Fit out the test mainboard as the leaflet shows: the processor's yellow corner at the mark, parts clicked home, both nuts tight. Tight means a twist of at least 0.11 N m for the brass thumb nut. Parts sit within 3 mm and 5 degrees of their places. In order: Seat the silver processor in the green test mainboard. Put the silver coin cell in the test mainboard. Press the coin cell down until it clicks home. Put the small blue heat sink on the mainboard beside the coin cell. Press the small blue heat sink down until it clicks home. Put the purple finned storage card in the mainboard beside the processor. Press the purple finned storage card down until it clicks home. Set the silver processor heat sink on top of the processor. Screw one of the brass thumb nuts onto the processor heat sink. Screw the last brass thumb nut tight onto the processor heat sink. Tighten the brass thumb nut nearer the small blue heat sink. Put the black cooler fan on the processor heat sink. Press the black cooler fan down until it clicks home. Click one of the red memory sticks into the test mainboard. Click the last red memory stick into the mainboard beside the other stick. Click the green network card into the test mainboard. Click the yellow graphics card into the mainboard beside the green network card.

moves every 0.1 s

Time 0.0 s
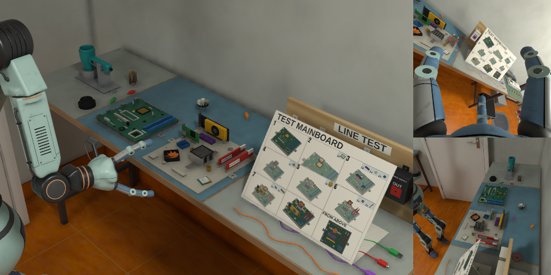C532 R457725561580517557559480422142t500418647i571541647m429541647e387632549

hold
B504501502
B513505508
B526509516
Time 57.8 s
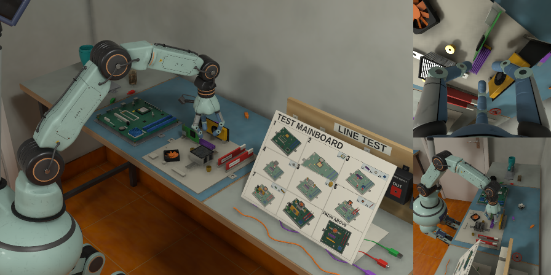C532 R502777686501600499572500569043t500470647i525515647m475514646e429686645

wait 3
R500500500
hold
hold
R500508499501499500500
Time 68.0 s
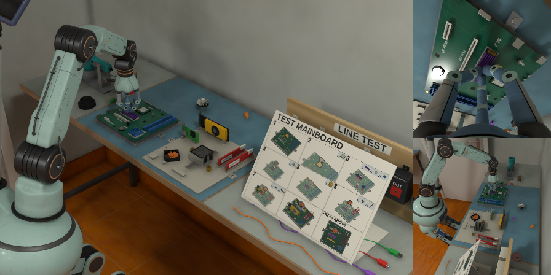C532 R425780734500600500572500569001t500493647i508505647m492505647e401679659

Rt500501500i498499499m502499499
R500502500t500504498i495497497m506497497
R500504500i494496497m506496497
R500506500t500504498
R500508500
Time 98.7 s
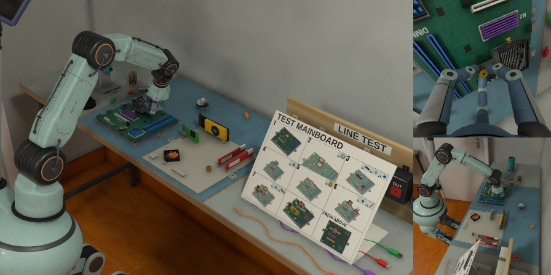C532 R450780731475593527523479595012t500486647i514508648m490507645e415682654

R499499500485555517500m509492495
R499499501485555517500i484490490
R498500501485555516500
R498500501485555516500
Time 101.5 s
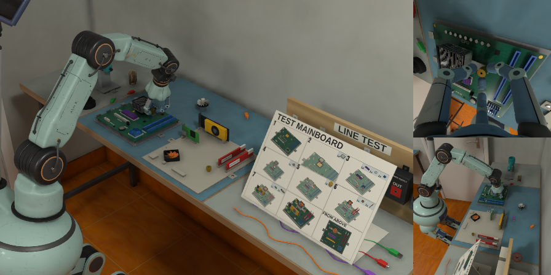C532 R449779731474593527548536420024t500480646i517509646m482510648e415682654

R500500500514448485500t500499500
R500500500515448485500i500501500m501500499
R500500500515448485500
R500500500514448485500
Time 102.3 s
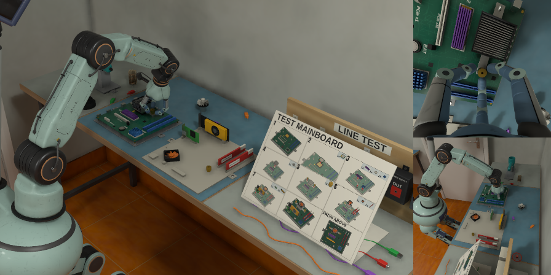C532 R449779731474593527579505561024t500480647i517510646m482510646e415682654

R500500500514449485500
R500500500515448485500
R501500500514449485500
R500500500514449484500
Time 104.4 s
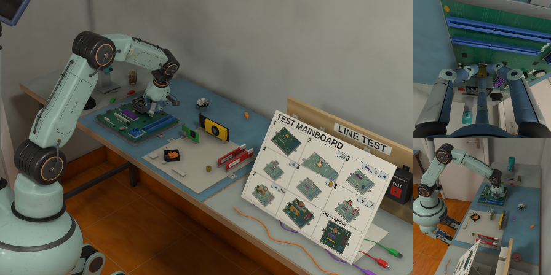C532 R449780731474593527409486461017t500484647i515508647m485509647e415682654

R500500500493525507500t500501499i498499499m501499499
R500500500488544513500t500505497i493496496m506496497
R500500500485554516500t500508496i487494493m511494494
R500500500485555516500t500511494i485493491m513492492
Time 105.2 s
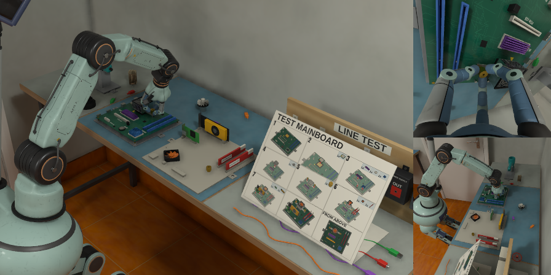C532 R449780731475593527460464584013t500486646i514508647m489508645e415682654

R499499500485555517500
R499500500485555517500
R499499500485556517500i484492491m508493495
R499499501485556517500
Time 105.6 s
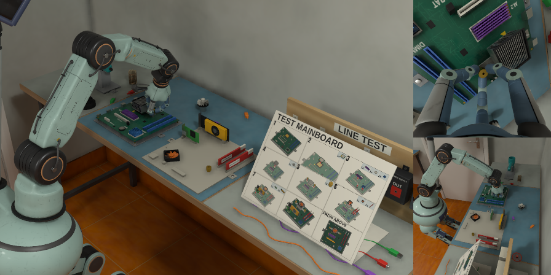C532 R449780731475593527533482593013t500486646i514507647m489507645e415682654

R499499500485555517500
R499500500485555517500i485492491m507494496
R499500501485555517500
R499500501485555517500
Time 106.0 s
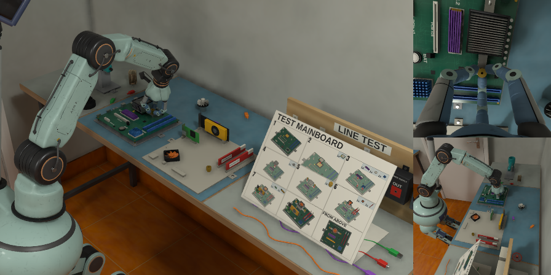C532 R449780731474593527594518528012t500485647i513507646m489507644e415682654

R499500501485555516500
R499500501485556516500i487492492m507494497
R499500501485555516500
R500500501485556517500
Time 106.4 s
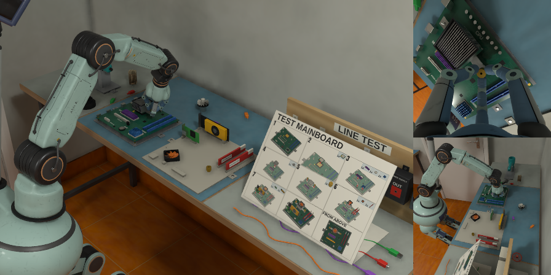C532 R449780731475593527576536446013t500485647i512507645m488507645e415682654

R500500500485555517500t500512494i489492494m509494496
R499501500485556517500
R499501500485555516500i490493495m511494495
R499500500485555516500
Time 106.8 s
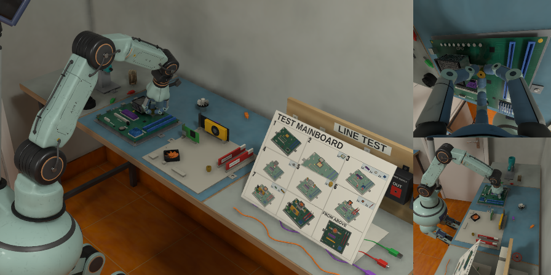C532 R449780731474593527501528404013t500485647i513505645m487507646e415682654

R499500500485555517500i489495495m511493493
R499501500486552516500
R500501501491533510500i488496495m511492493
hold
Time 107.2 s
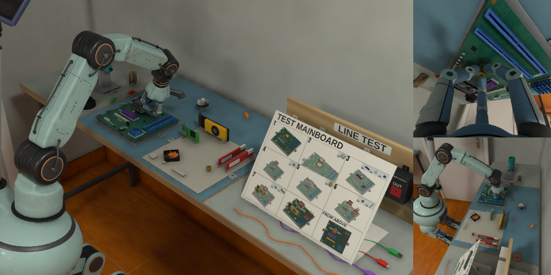C532 R449780731474593527436505423012t500486646i513504645m486508647e415682654

R499501500499502501500i488497495m512491492
hold
hold
R500499500t500508496i491498496m509493494
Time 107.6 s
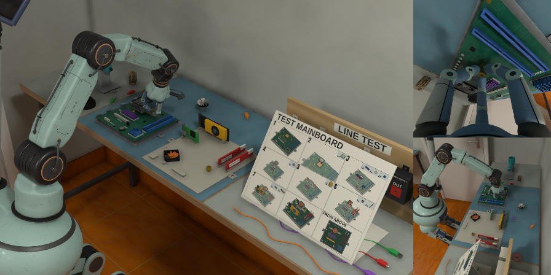C532 R449780731475593527434504425012t500486646i513505645m486507647e415682654

R500497500501496499500t500503499i497499499m503498498
R500498500506478494500t500499500i501500500m499501500
R500498499512459489500t500497500i503501500m498502500
R500499499514450486500t500496500m497503500
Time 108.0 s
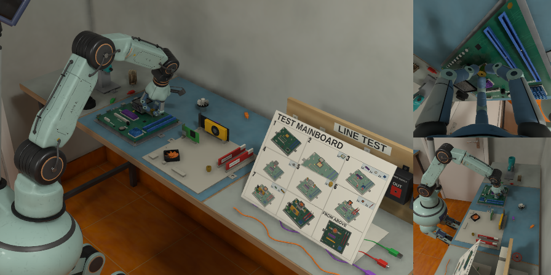C532 R449779731474593527462516409017t500484646i515506646m484508647e415682654

R500500500514449485500m498502500
R500500501514449485500
R500500500515448485500t500499500i501501500
R500500500515449485500t500499500i501502501
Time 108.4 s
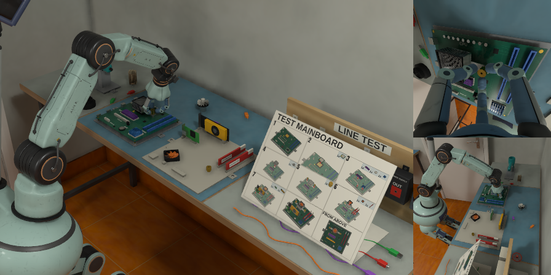C532 R449779731474593527539536415021t500481646i516507645m483510647e415682654

R500500500514448485500t500499500i501503501
R500500500514448485500t500499500
R500500500514449485500
R500500500514449485500i501501500
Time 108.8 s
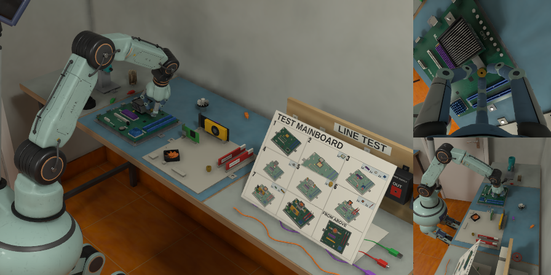C532 R449779731474593527591532476023t500480646i517509646m483510647e415682654

R500500500514448485500
R500500500515448485500
R500500500515448485500
R500500500514449485500
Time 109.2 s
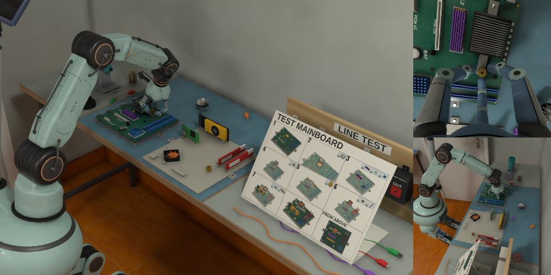C532 R449779731474593527585508553024t500480646i518510646m483510647e415682653

R500500500514448485500
R500500500514448485500
R500500500514449485500
R500500500515448484500
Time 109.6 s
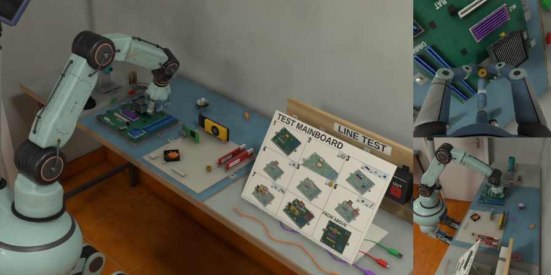C532 R449779731474593527522479595024t500480646i518510646m483510647e415682654

R500500500514449485500
R500500500514448485500
R500501500514448485500
R500500500514449485500
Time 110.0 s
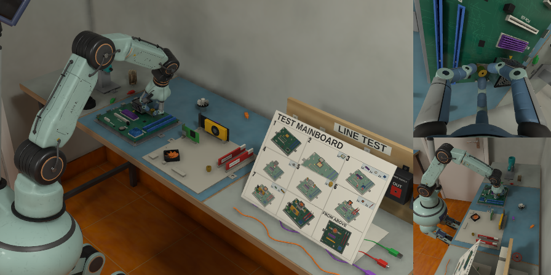C532 R449779731474593527445463575024t500480646i518510646m483510647e415682654

R500500500514449485500
R500500500515448484500
R500500500515448485500
R500501500514449485500
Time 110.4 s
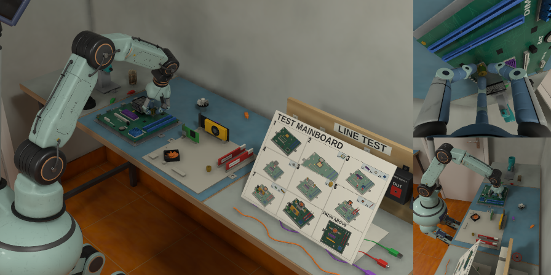C532 R449779731474593527405471507024t500480646i518510646m483510647e415682654

R500503500513452486500
R500502500509470491500
R500501500503489496500
R500500500500498499500
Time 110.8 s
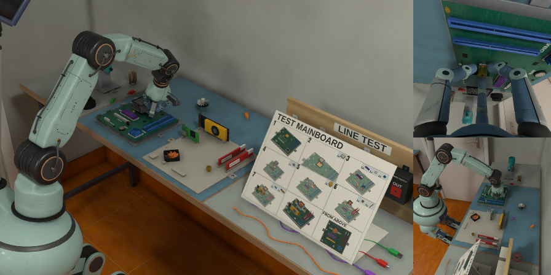C532 R449780731474593527409486460024t500480646i518510646m483510647e415682654

hold
Rt500504500i496498500m505497499
hold
R499501500t500504500
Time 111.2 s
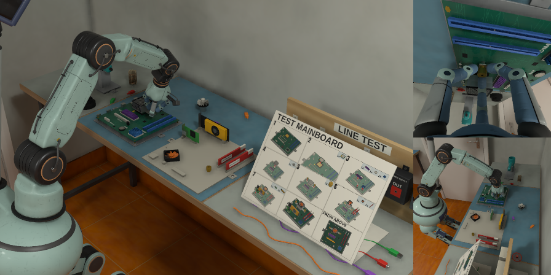C532 R449780731474593527409486460019t500483646i515509646m485508647e415682654

R500501500500502501500t500504500i496498500m500501500
R500500500498507502500t500502500i500501500m500501500
R500500500493525507500t500503498i496498498m506497497
R499500501488544513500t500506496i492495495m512493494
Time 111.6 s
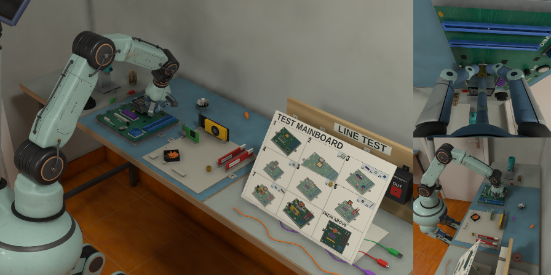C532 R449780731474593527405480477016t500485647i514508646m485509647e415682654

R500500500486553516500t500505497m509494496
R500500500485555516500t500506497i491495495
R500500499484555516500t500507497i489495495m508494496
R500500500484556517500t500508497i488494494m509493495
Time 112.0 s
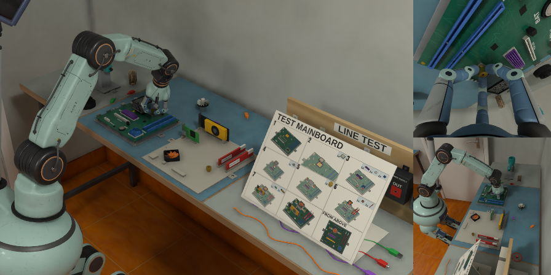C532 R449780731474593527426463556014t500485646i514507646m488508646e415682654

R500500500485555517500t500509496i486493493m511492494
R499500500485555516500i486493492m510492494
R499500500485556516500
R499500500485555517500i485493491m508493495
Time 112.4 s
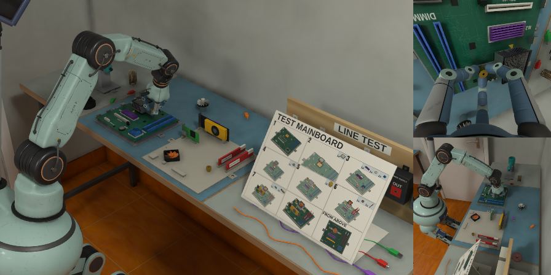C532 R449780731475593527502472596013t500486646i515506647m489507645e415682654

R500500500485555517500
R500500500485555517500
R499499500485556516500
R499499500485556517500
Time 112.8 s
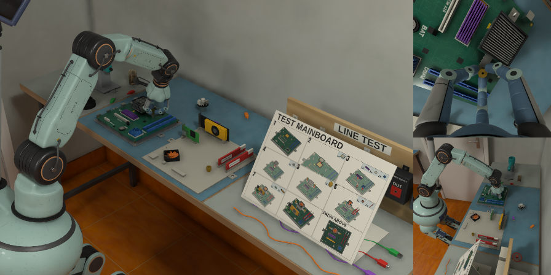C532 R449781731475593527576502565013t500485646i515506646m489507644e415682654

R499500501485555517500
R500500501485555517500
R500500501485556516500t501510495i485495492m507494497
R500500501485555516500
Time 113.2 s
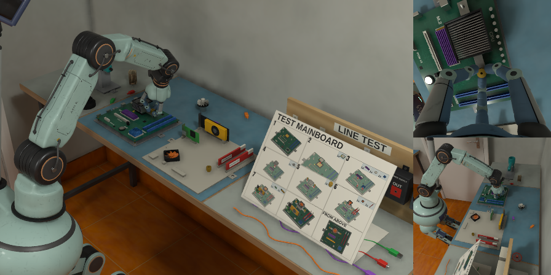C532 R449780731475593527594530485013t500485646i514505645m488507645e415682654

R500500500485555516500
R500500500485555517500
R500500500486555516500t501511494i488496494m510495495
R500500500485555516500
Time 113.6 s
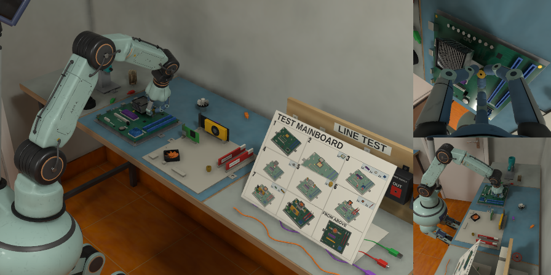C532 R449780731474593527543536417013t500485646i512505644m486507646e415682654

R499500500485556517500t501511494i490496495m511494494
R499500500485556517500
R499500500485555516500
R499500500486551515500t501510495i490496496m512492493
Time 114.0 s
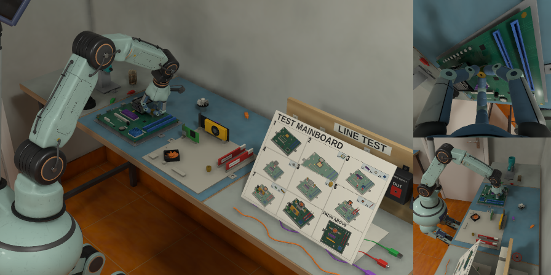C532 R449780731474593527470519406012t500486645i512505644m486507647e415682654

R499500500491533510500
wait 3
Rt500505498i494498498m507496497
Rt500501500i499500500m500501500
Rt500498500i502501500m498501500
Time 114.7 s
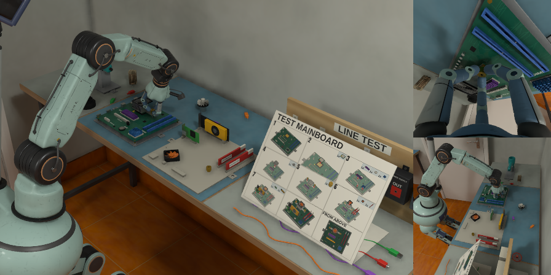C532 R449780731475593527435504424014t500485646i513506644m485508647e415682654

Rt500497500i502501500m498501500
hold
R500501500
R500500500i500501500
R500499500
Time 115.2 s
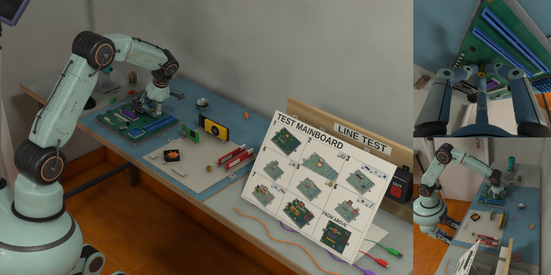C532 R449780731474593527435504424019t500483646i515507644m484509647e415682654

R500498500
hold
hold
hold
R503493495501497498500t500498500i502501500m498501500
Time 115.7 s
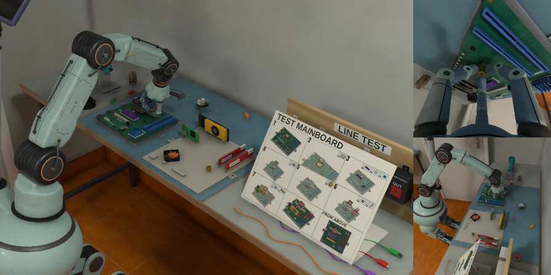C532 R449780731474593527435504424019t500483646i515507644m484509647e415682654

R507486489501492495500
R511484480503487488500t500497500i502501501m497502499
R515487474505483481500t500497501i502502502
R515490471505482476500i502503502
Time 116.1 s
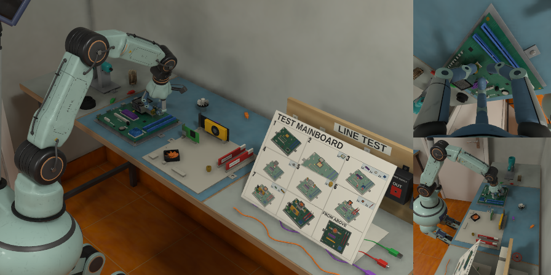C532 R454774723485595528452518414024t500480646i517508645m481510646e411676647

R515493472504483474500t500498501m499501500
R514495473502483473500
R515496472501483472500i501501500
R516496471499483473500
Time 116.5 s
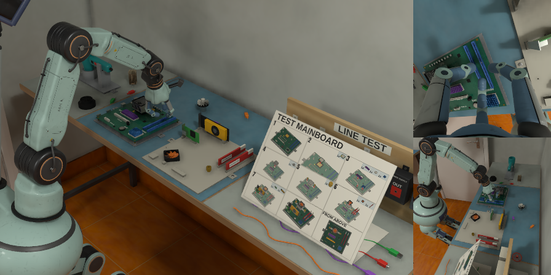C532 R462771711515593532486535407028t500478647i519511646m481511646e401667636

R517497469497481474500
R520498465492478478500
R523498462488476483500
R525499460485475485500
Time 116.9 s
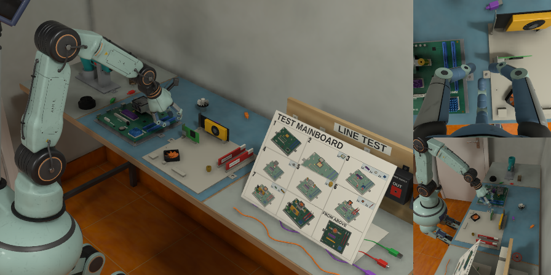C532 R471770697534588532528523407028t500478647i519511646m481511646e396664628

R525499460484474487500
R524500461484474488500
R525500460483473489500
R525501461482474494500
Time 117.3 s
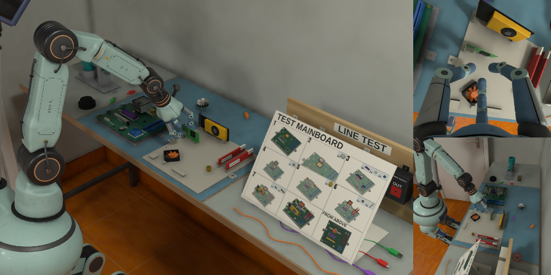C532 R480770681539588527559499420028t500478647i519511646m481511646e395663626

R525501463481474499500
R523501467483475505500
R521502469483476510500
R521502470485477513500
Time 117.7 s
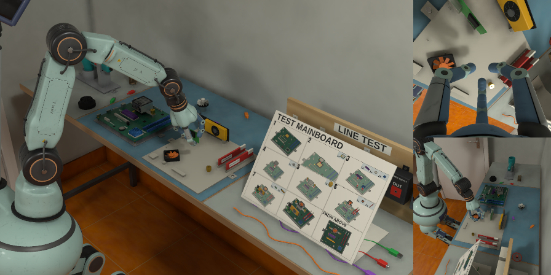C532 R490770665528594518585484450028t500478647i519511646m481511646e404666628

R521503471486477514500
R520504471488477512500
R519505473491478510500
R517507475493481507500
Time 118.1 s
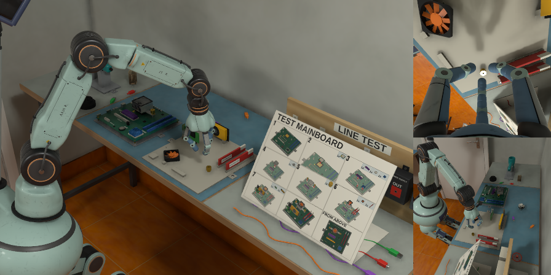C532 R499772651503600504599497489028t500478647i519511646m481511646e419673629

R514509479495484503500
R508509488498490501500
R503509495499496500500
R501506499
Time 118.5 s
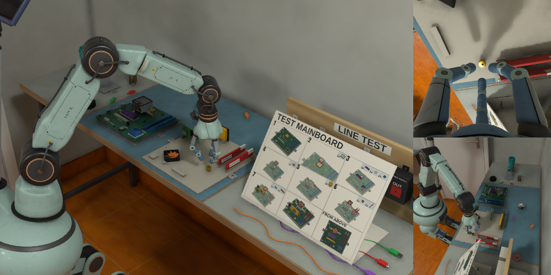C532 R503776645500600500600500505028t500478647i519511646m481511646e425676629

R500503500
R500501500500500500500
hold
hold
